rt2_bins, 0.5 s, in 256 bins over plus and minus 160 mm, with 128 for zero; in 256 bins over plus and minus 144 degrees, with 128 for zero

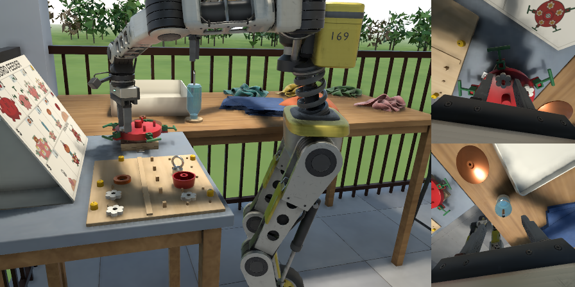R 368 -258 1047, 0 0 -100, 0 -100 0, 76. L 516 98 872, 0 0 -100, 60 -80 0, 44. Base. Camera 157 1058 1163, 9 -94 -32, -99 -10 3

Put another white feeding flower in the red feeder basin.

0 128 128 128 128 128 128 79 112 186 148 128 128 114 149 128 128 128
